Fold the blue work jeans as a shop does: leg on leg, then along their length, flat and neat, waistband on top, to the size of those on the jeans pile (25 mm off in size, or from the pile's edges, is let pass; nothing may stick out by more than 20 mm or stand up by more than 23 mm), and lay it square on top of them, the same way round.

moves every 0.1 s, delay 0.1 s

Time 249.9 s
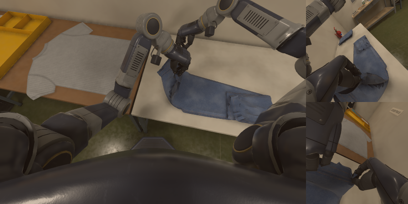C567 R537605368500600500409500541000t516537625i522553626m509552627r488547622l472549609e607550296 L530605330509600500401509508000t515461625i521451625m506451627r487453621l473451610e464608292 E500566

hold
hold
hold
hold
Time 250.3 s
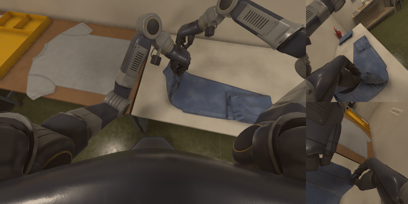C567 R537605368500600500409500541000t516537625i522553626m509552627r488547622l472549609e607550296 L530605330509600500401509508000t515461625i521451625m506451627r487453621l473451610e464608292 E500566

hold
hold
hold
hold
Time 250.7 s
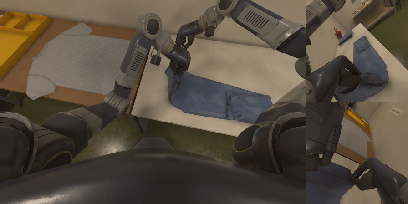C567 R537605368500600500409500541000t516537625i522553626m509552627r488547622l472549609e607550296 L530605330509600500401509508000t515461625i521451625m506451627r487453621l473451610e464608292 E500566

hold
hold
hold
hold
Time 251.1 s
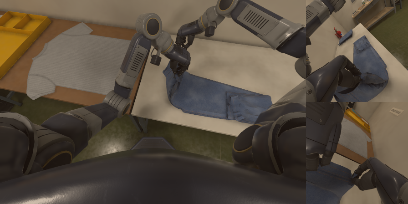C567 R537605368500600500409500541000t516537625i522553626m509552627r488547622l472549609e607550296 L530605330509600500401509508000t515461625i521451625m506451627r487453621l473451610e464608292 E500566

hold
hold
hold
B500498500
B499493500
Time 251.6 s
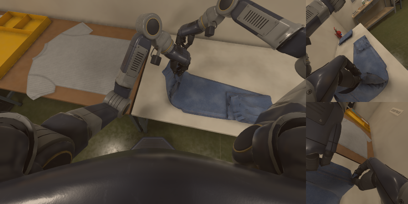C567 R537605368500600500409500541000t516537625i522553626m509552627r488547622l472549609e607550296 L530605330509600500401509508000t515461625i521451625m506451627r487453621l473451610e464608292 E500566

B497485500
L501499498 B495476500
B493468500
B492461500
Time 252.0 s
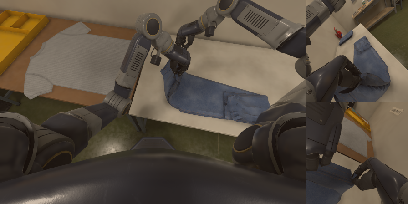C567 R538605368500600500409500541000t516537625i522553626m509552627r488547622l472549609e608550296 L530605330509600499401509508000t515461625i521451625m506451627r487453621l473451610e465608292 E500566

B491455500
R501499499 B490450500
B489446500
B489442500
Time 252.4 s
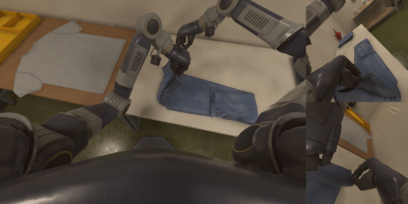C567 R537605368500600500409500542000t516537625i522553626m509552627r488547622l472549609e610550296 L530605330509600500401509508000t515461625i521451625m506451627r487453621l473451610e467608291 E500566

B488439499
B488438499
B488438500
B488440500
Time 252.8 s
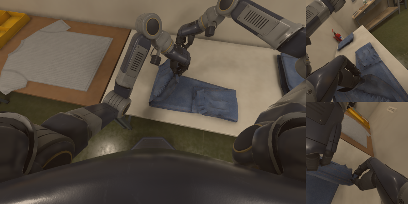C567 R537605368500600500409500541000t516537625i522553626m509552627r488547622l472549609e607550296 L529605330509600500401509508000t515461625i521451625m506451627r487453621l473451610e464608292 E500566

B488442500
B489445500
B490450500
B491455500
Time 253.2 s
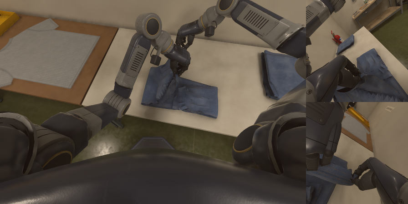C567 R537605368500600500409500541000t516537625i522553626m509552627r488547622l472549609e606550297 L529605330509600500401509508000t515461625i521451625m506451627r487453621l473451610e463608292 E500566

B492461500
B493468500
B495476500
B497484500
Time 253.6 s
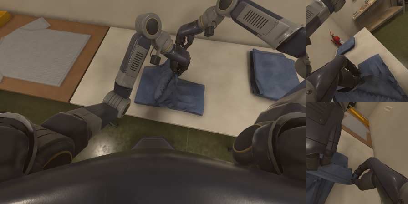C567 R536605368499600500409500541000t516537625i522553626m509552627r488547622l472549609e607550297 L529605330509600500401509508000t515461625i521451625m506451627r487453621l473451610e463608292 E500566

B499493500
hold
hold
hold
